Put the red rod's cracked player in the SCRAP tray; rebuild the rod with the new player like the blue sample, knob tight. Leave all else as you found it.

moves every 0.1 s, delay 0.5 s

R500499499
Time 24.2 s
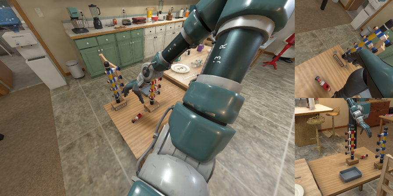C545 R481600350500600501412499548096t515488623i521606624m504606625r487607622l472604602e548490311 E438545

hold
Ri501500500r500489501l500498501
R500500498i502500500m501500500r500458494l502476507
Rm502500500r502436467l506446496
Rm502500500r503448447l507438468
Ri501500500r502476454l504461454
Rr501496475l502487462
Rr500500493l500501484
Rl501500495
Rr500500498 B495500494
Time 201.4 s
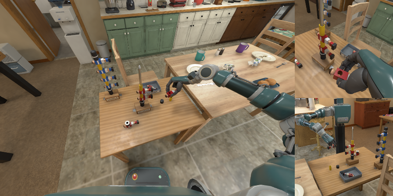C552 R533606350468592477443500582018t515530624i523563625m506563626r490541557l479541552e613562277 E500551

R471453500500505499500
R471453501500505499500
R470455502500506500500
R467458505500508500500
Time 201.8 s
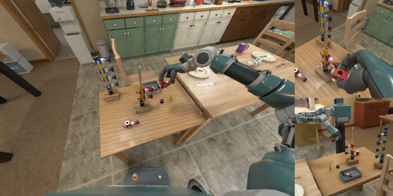C552 R520587351466592479447500585018t515530624i523563625m506563626r490542556l478542551e609555284 E500551

R465463508501511500500e473472520
R465473509501511500500
R470484508501510500500
R481500506500507500500
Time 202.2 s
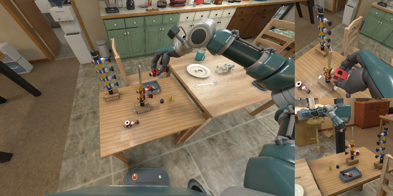C552 R509567352465592481453500589018t515530624i523563625m506563626r490542556l478542551e602546292 E500551

R490510503500504500500t499513496r500501500
R496511500
hold
hold
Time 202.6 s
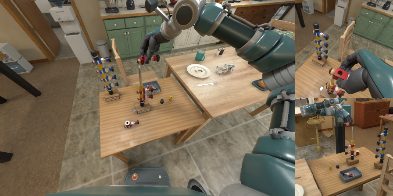C552 R495556356463592487467500594018t515530624i523563625m506563626r490542556l478542551e591536299 E500551

hold
R500501499
R500503499
R500505499500499500500
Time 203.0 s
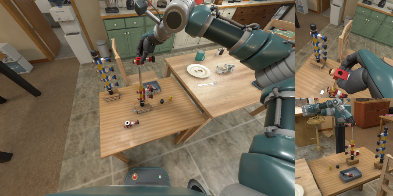C552 R493559357462592488470500595018t514530624i523563625m506563626r490543556l478542551e589537301 E500551

R500506498
R499506498
R499505498
R499505499t501513496
R499505499
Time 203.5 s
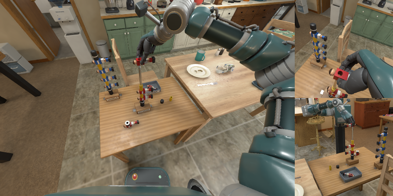C552 R493560357462592488470500595018t514530624i523563625m506563626r490543556l478542551e590538301 E500551

R499504499
R499502499
hold
hold
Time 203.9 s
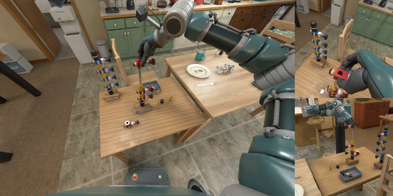C552 R493563357462592488469500595018t514530624i523563625m506563626r490543556l478542551e590539300 E500551

R499505499
R499512499
R499521499
R499528498e504512499
